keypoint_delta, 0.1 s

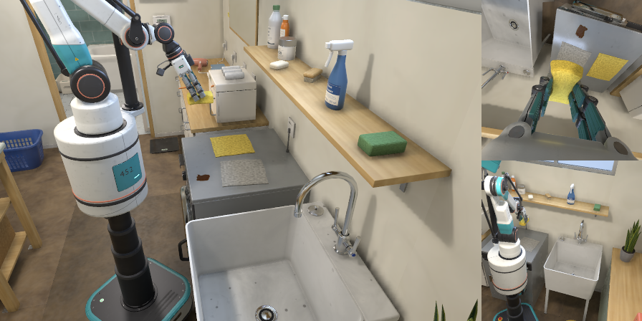R -172 474 1256, 41 91 9, -22 1 98, 40. Camera 1786, 0 53 85, 100 0 0

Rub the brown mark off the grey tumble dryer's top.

R500500500499500504501500496
